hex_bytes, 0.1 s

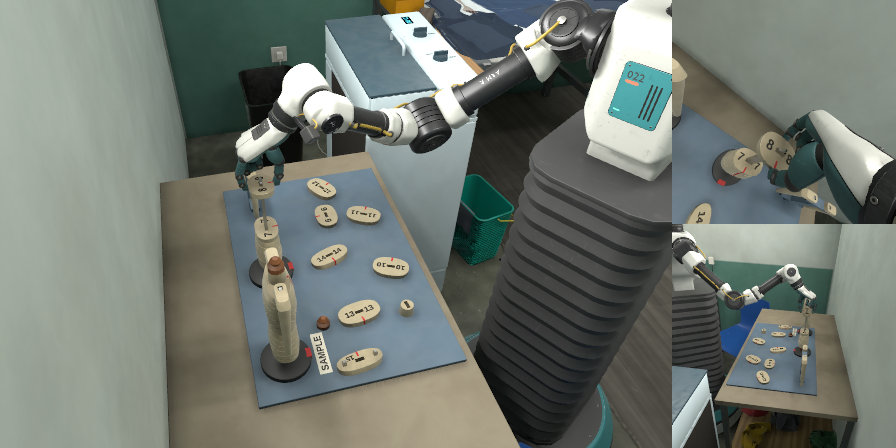R -155 700 880, -2 100 7, -96 0 -28, 31, tips 16 15 124, 15 77 126, 6 45 62, -10 43 56, -22 42 51. Base. Camera 979, 0 68 73, 100 0 0

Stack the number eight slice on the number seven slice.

7F98038048038D07FFD6E800800800800800800800800800800800800800800800800800800
